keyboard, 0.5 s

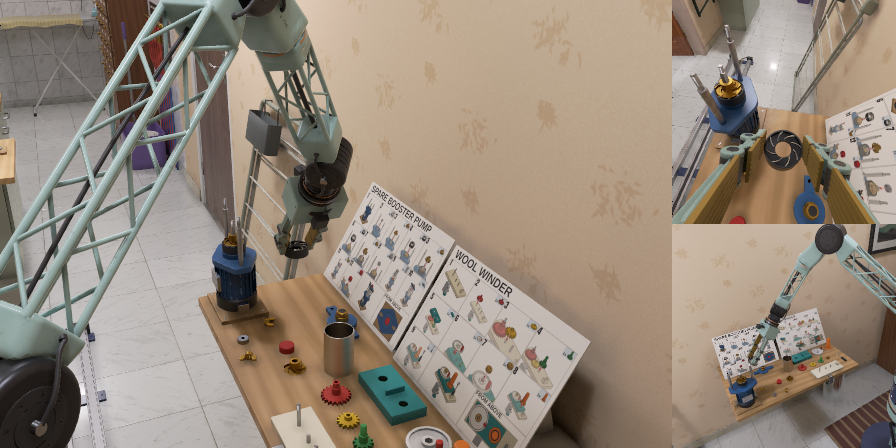R -93 700 1491, -24 79 56, 92 0 39, 59. Base. Camera 913, 0 40 92, 100 0 0

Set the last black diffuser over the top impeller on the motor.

> a62 r80 w58 x6
